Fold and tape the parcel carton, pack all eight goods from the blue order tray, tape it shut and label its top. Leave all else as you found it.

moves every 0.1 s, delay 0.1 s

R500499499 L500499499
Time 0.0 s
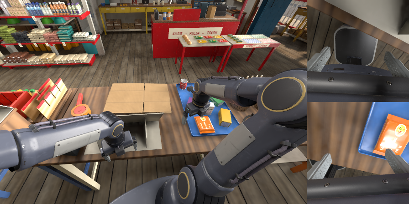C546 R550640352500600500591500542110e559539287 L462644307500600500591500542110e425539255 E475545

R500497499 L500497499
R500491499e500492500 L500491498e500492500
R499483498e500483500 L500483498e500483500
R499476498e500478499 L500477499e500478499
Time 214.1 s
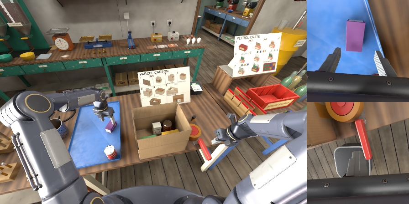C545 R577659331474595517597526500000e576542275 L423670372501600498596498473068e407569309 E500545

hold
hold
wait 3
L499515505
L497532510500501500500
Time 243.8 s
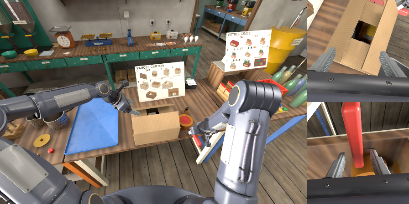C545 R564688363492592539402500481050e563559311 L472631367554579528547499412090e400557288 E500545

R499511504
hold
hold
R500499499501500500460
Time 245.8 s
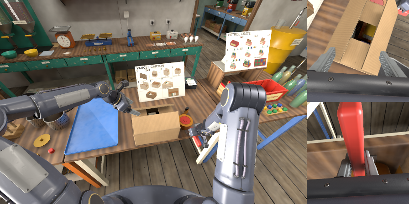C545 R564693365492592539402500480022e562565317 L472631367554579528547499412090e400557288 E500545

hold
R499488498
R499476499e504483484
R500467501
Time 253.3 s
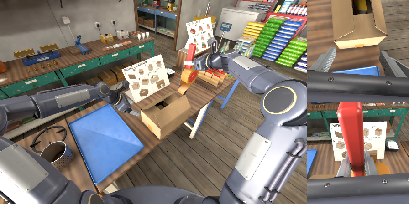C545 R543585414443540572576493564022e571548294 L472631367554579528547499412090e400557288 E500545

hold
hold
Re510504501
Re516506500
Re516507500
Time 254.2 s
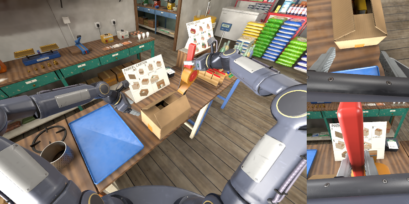C545 R543585414443540572577493564022e579551293 L472631367554579528547499412090e400557288 E500545

Re514509502
hold
hold
hold
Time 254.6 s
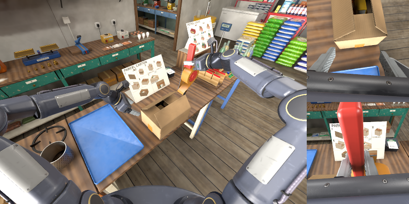C545 R543585414443540572577493564022e584554293 L472631367554579528547499412090e400557288 E500545

R507504509 L524500513
R515510520 L549501527
R520515528 L563503534
R518515526 L562503533
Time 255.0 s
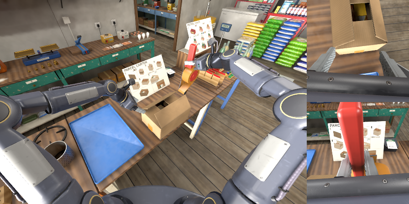C545 R546587418443540572576493564022e585558298 L482631373554579528547499412090e406559297 E500545

R516515522 L560501531
R514518520 L557503530
R510524515 L541513522501500500500
R505530509 L523523514
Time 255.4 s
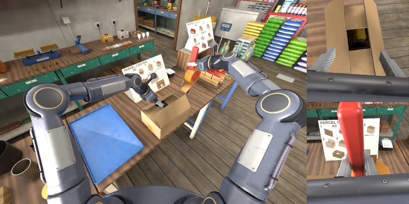C545 R553595429443540572576494564022e585567308 L507633386554580527547499412090e424566314 E500545

R500531502 L508528506
R497532497 L502529501
R496533495 L499530499
R497533496 L499528499
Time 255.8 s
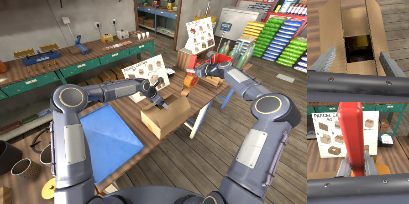C545 R554608431443539572576493564022e588574311 L513643390554580528547499412090e429572320 E500545

R496534496 L499527498
R495531496500501500500 L499525499
R492519492 L498524499
R488505488 L497523500
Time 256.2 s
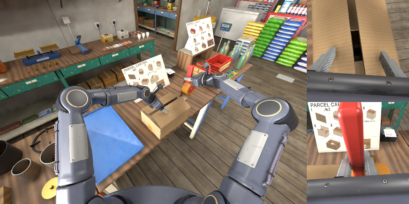C545 R552624430444539572577493564022e592580312 L514655390554579528547499412090e430577324 E500545

R486497488 L498518498
R487497490 L498512498
R491499493
R495499495
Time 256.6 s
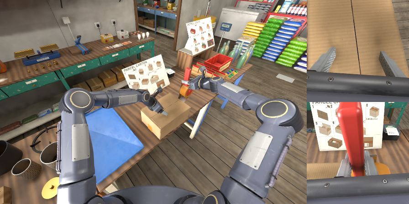C545 R548626427445540573577491563022e594578310 L513660391555579529547500412089e430579325 E500545

hold
hold
R497497498
R496495497
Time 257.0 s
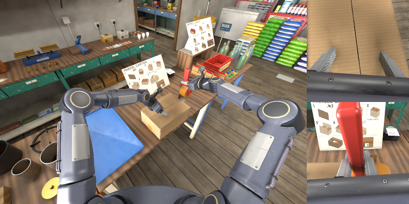C545 R547626426445539573577490563022e594578310 L513660391555579529547500412089e430579325 E500545

R496485497
R496476497
R497470498
R496471498
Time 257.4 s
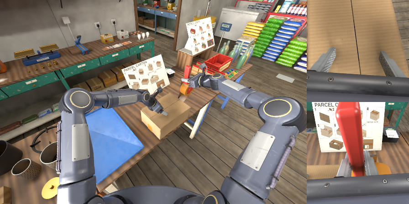C545 R547621426445540573577491563022e592575309 L513660391555579529547500412089e430579325 E500545

R495476496
R492482494
R488489490
R484494487
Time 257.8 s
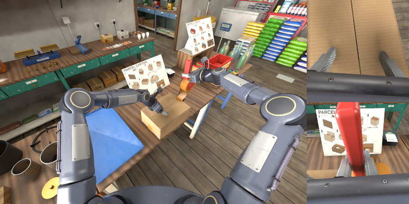C545 R546611425445540573577491563022e590569306 L513660391555579529547500412089e430579325 E500545

R476498481499499501500
R470501476
R470500475501500499500
R471501476501500498500 L498506498498500501460
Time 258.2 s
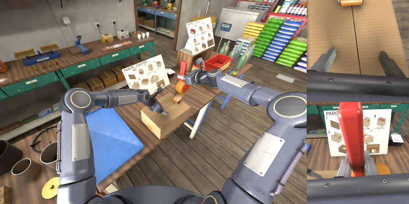C545 R536610417444539573577492563022e589565302 L513660391555578529547500412089e430579326 E500545

R482501484 L497499500498501501460
L493491502499504500460
R500501499500499500500 L479487504500511497460
L462488506502519494460
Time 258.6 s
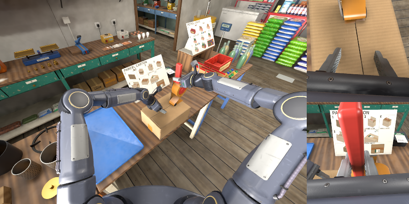C545 R530610412445540573577490563022e589561299 L512659391555579527544499410067e429580325 E500545

L449494506503525491460
L448498505502526490460
L460504502501522491465
L478509500501515494500
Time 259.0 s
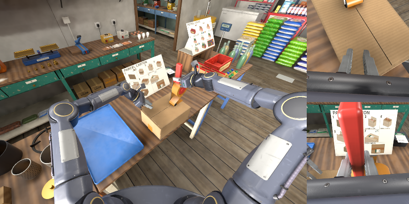C545 R530610411444540573577490564022e589561299 L492656394571571506510499400013e411596325 E500545

L491513499500508497500
R496501496501500499500 L497514499
R476500480504500495500 L500509498
R455500463507500491500 L499509498
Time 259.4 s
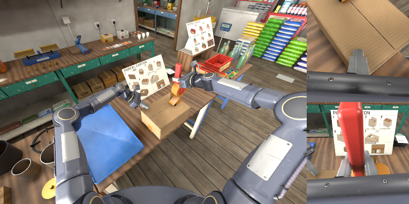C545 R529610411445539573577490563022e589561299 L488659395574567499499499400000e409605326 E500545

R442501452508500489500
R441503452509499489500
R443504453509499490500
R446505456508499490500
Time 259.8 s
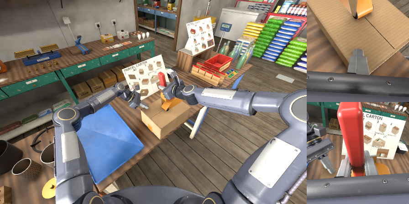C545 R505610392452537579573468560022e583554294 L488660395575566499499499400000e409606327 E500545

R446507456508500489500e465490507
R446508456508500489500
R447510456508499490500
R447511456508499490500
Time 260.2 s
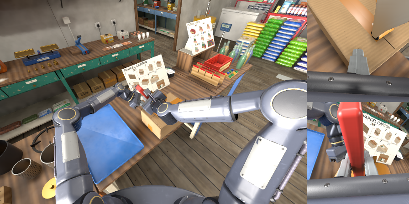C545 R483613373458534584566448554022e569549296 L488659395575566499499499400000e409606327 E500545

R450514459509499489500
R453518462510499489500e442511520
R460527468512500486500e436519521 Le500505501
R469532475516500481500
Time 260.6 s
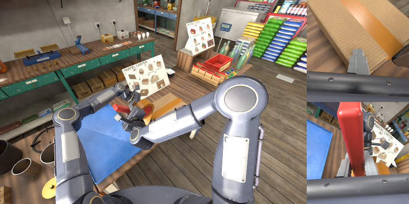C545 R465619357462529588556432547022e546551304 L488659395575566499499499400000e409606327 E500545

R476538480517499479500
R482537484517499481500
R496524495511500488500
R506510504
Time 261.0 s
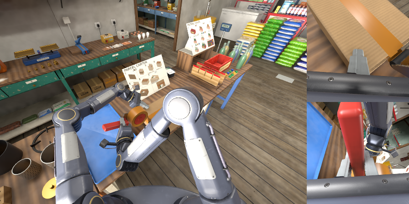C545 R454636348469516594532409526022e518562308 L488659395575566499499499400000e409607327 E500545

R509506506
R506511503500501500500
R505514502
R506511504500501500500
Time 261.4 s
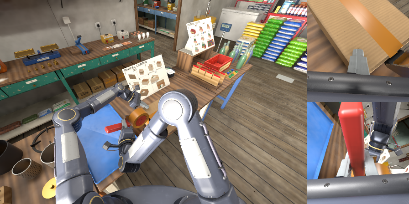C545 R455641350469517594533409527022e515565310 L488659395575566499499499400000e409607327 E500545

R512496509495500506500e521496508
R519481514490500512500e545483506
R524475517488501515500
R524476518488501515500
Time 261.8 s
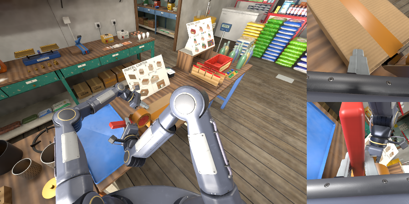C545 R459640353466522592542416535022e523564313 L488660395575566499499499400000e409607327 E500545

R522482517489501513500
R519486515491500511500
R515490511494500508500
R511493507496501504500
